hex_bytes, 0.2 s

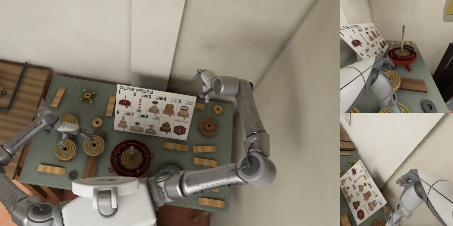R 280 1250 717, 0 100 0, -31 0 95, 104, tips 9 -10 133, 25 112 135, 7 113 135, -11 113 131. L -297 1642 567, 16 83 -53, -96 1 -27, 104, tips 7 23 126, 25 -126 127, 7 -126 128, -11 -127 124. Base. Camera 1769, 10 90 43, 99 -11 0

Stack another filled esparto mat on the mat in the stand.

80080080080080080000080080080080080080080080080080080080075AA0982F7B380287A000800800800800800800800800800800800800800800800
